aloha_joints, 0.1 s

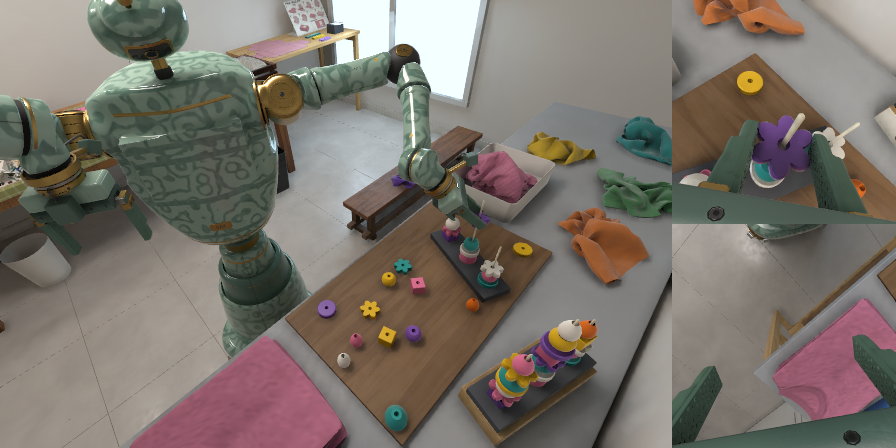R joints 127 32 -97 110 -98 110 -139, 398 -106 370, 0 0 -100, 0 100 0, 110. L joints 42 101 -62 115 57 -80 -49, 368 644 185, 30 67 -67, 92 -40 1, 43. Torso joints 345. Base. Camera 867 227 733, -72 10 -68, 22 97 -9
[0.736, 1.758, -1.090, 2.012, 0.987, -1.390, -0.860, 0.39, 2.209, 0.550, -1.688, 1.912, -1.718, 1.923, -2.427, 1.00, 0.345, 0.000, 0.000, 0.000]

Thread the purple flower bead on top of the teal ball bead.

[0.686, 1.689, -1.142, 1.965, 0.874, -1.354, -0.784, 0.31, 2.209, 0.551, -1.688, 1.913, -1.718, 1.923, -2.426, 1.00, 0.345, 0.000, 0.000, 0.000]
